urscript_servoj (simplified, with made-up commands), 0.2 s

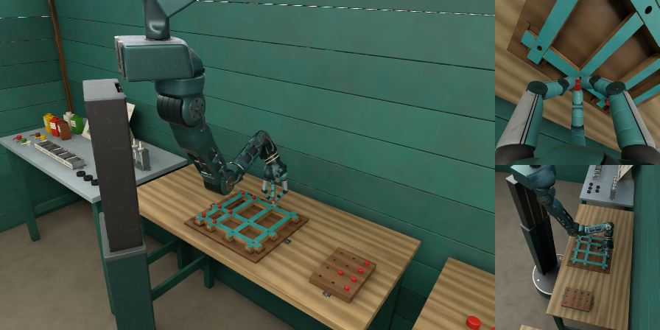R joints -33 23 89 -42 -104 -108, 477 176 84, 0 -1 -100, -62 79 -1, 10, tips 0 -13 152, 11 7 151, -12 7 152. Torso joints 775. Base. Camera -144 -969 836, 36 83 -43, 92 -39 2
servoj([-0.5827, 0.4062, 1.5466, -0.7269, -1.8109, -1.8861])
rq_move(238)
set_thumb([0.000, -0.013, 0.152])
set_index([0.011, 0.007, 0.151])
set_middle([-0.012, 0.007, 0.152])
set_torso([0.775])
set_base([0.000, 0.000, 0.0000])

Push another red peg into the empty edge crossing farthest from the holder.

servoj([-0.6040, 0.4179, 1.4823, -0.7129, -1.7801, -1.8315])
rq_move(255)
set_thumb([0.000, -0.002, 0.146])
set_index([-0.003, -0.001, 0.143])
set_middle([0.003, -0.002, 0.143])
set_base([0.000, 0.000, -0.0001])
